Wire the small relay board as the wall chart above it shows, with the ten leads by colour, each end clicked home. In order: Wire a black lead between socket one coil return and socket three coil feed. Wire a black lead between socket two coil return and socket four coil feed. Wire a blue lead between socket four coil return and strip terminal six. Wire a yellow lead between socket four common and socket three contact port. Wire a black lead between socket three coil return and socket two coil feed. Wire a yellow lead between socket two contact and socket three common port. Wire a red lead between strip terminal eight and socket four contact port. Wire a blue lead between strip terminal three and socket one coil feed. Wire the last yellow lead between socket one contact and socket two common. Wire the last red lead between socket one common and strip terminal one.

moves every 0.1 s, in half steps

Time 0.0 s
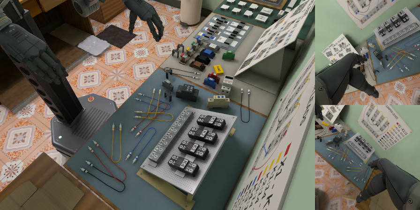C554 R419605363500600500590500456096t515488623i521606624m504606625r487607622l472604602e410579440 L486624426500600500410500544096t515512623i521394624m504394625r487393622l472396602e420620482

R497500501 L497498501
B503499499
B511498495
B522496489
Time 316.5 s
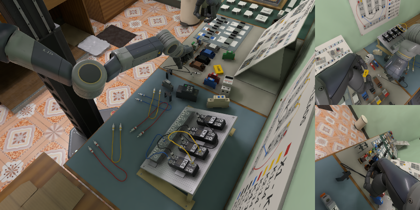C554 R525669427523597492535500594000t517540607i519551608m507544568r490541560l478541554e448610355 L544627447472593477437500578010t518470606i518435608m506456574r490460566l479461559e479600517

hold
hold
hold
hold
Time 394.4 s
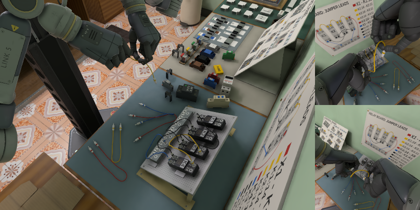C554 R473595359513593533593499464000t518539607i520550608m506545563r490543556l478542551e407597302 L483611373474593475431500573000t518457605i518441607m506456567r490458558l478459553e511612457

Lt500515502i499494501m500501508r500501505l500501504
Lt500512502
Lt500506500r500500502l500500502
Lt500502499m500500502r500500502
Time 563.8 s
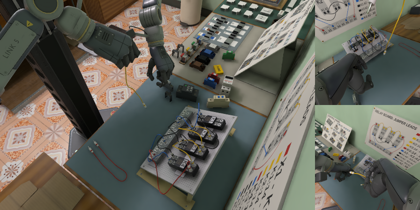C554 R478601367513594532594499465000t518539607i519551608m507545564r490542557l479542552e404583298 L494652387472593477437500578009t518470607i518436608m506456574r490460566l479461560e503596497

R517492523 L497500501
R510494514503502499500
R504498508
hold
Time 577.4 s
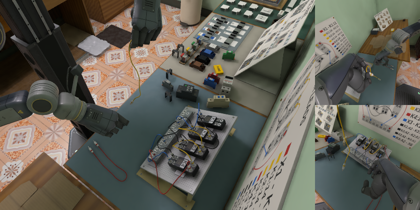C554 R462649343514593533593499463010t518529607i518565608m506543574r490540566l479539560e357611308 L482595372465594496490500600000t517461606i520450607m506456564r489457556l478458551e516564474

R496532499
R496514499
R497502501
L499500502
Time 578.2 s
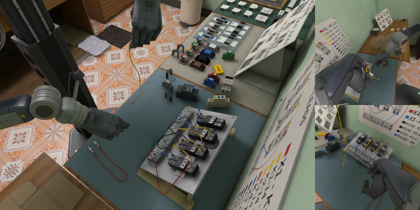C554 R461652343514593533593499464010t518529607i518565608m506543574r490540566l479539560e355612309 L482595372465594496490500600000t517461606i520450607m506456564r489457556l478458551e516564474

hold
hold
hold
hold
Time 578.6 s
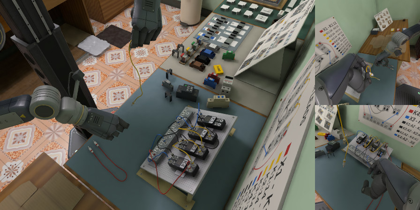C554 R461652343514593533593499464010t518529607i518565608m506543574r490540566l479539560e355612309 L482595372465594496490500600000t517461606i520450607m506456564r489457556l478458551e516564474

hold
hold
R503502503501494503500
R509502503504488506500
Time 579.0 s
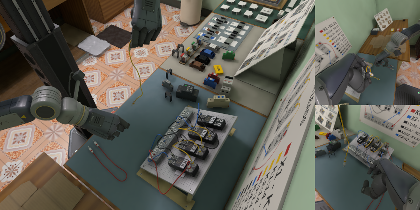C554 R462652343511593534594501466010t518529607i518565608m506543574r490540566l479539560e356612309 L482595372465594496490500600000t517461606i520450607m506456564r489457556l478458551e516564474

R518502504508480507500
R524502504510474508500
R526502505509472510500
R527502508509470510500
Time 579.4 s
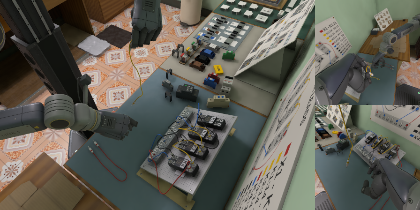C554 R467653344497591541598509485010t518529607i518565608m506543574r490540566l479539560e365606303 L482595372465594497490500600000t517461606i520450607m506456564r489457556l478458551e516564474

R527504508511470510500
R527504508511470510500
R527502508511468510500e569492491
R526502510511468510500
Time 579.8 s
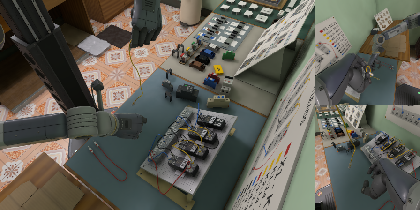C554 R472653346479586546598518510010t518529607i518565608m506543574r490540566l479539560e379604300 L482595372465594496490500600000t517461606i520450607m506456564r489457556l478458551e516564474

R526504510509470510500
R526504510509470510500
R526504510510470512500
R526504510510470512500
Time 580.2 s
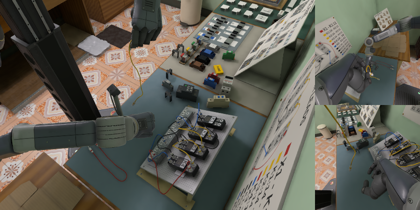C554 R478654347461580546591525534010t518529607i518565608m506543574r490540566l479539560e395604301 L482595372465594496490500600000t517461606i520450607m506456564r489457556l478458551e516564474

R526504510511468510500
R526504510509468510500
R524502511509470510500
R518500515509472510500
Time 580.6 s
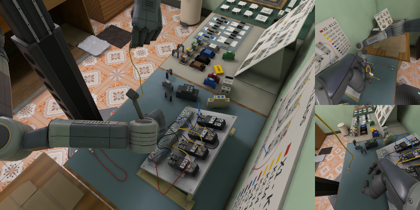C554 R483655349445573541578527556010t518529607i518565608m506543574r490540566l479539560e413604307 L482595372465594496490500600000t517461606i520450607m506456564r489457556l478458551e516564474

R506494525507476509500e558488527
R493486538506482506500e532492516
R480480544503490503500e504496501
R472480543e486500491
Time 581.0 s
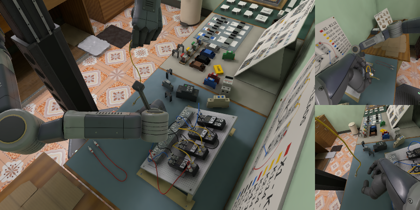C554 R481652357438569537570528566010t518529607i518565608m506543574r490540566l479539560e420602310 L482595372465593496490500600000t517461606i520450607m506456564r489457556l478458551e516564474

R473482533
R478486526
R481488523
R484490522
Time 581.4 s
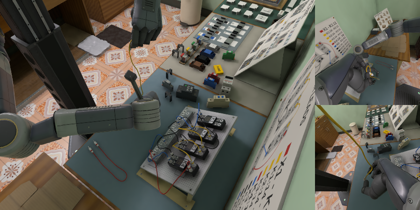C554 R477649363438569537570528565010t518529607i518565608m506543574r490540566l479539560e416603308 L482595372465594496490500600000t517461606i520450607m506456564r489457556l478458551e516564474

R489494513
hold
hold
hold
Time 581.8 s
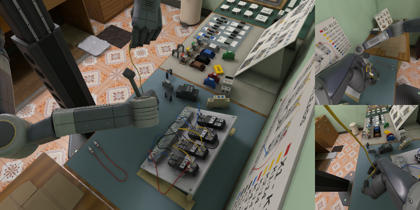C554 R476648364438569537570528565010t518529607i518565608m506543574r490540566l479539560e415603308 L482595372465594496490500600000t517461606i520450607m506456564r489457556l478458551e516564474

hold
R500500500
R503500499
hold
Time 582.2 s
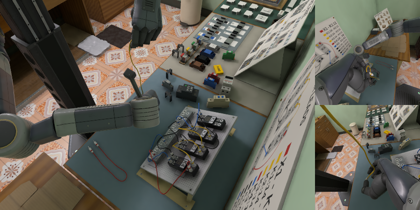C554 R476649364438569537570528565010t518529607i518565608m506543574r490540566l479539560e416603308 L482595372465594496490500600000t517461606i520450607m506456564r489457556l478458551e516564474

hold
hold
R496500499
Rt500505499i500496500
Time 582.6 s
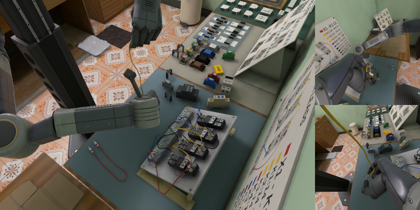C554 R476649364438569537570528565010t518529607i518565608m506543574r490540566l479539560e416603308 L482595372465594496490500600000t517461606i520450607m506456564r489457556l478458551e516564474

R498500499i500495500
Rt500505500
Ri501495500
Ri501495500
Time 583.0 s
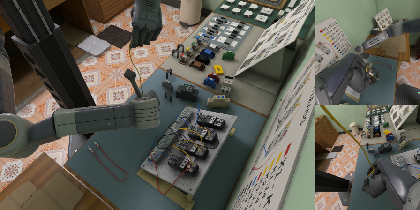C554 R476649363438569537570528565002t518534607i518559608m506543574r490540566l479539560e416603308 L482595372465594496490500600000t517461606i520450607m506456564r489457556l478458551e516564474

Rt500501500i501495500
Rt500502500i500495500
Rt500503500i500495500
Rt500503500i500496500
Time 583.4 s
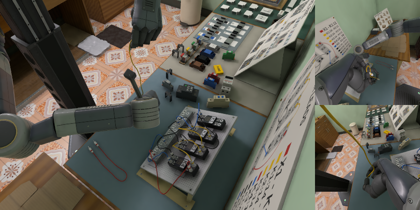C554 R476649363438569537570528565000t518537607i519553608m506543574r490540566l479539560e416603308 L482595372465594496490500600000t517461606i520450607m506456564r489457556l478458551e516564474

Rt500503500
Rt500504499i501495498
Rt500501499i500498499
Rt500504497i501495497m500500499r500500499l500500499
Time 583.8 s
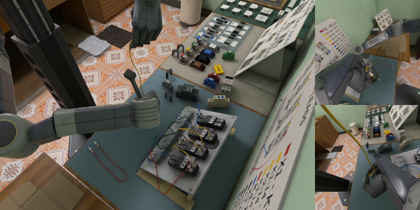C554 R476649363438569537570528565000t518538607i519552608m506543574r490540566l479539560e416603308 L482595372465594496490500600000t517461606i520450607m506456564r489457556l478458551e516564474

Rt500504497i501495497m500500497r500500497l500500497
hold
Rm500500497r500500497
Rm500500497r500501498l500501498
